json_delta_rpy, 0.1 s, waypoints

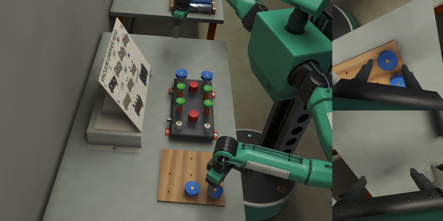R 401 -401 171, 0 0 -100, 61 79 0, 110. L 528 438 69, -1 0 -100, 81 59 0, 69. Base. Camera 945 1016 1151, -23 -65 -72, -96 28 5

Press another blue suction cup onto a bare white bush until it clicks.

{"right": {"position": {"x": 0.1, "y": 0.2, "z": 0.0}, "rotation": {"roll": -0.1, "pitch": -0.7, "yaw": -0.1}}, "left": {"position": {"x": 0.2, "y": 0.5, "z": -39.3}, "rotation": {"roll": 0.1, "pitch": -0.2, "yaw": 0.8}}, "base": {"forward": 0.0, "left": -0.1, "turn_left": 0.0}}
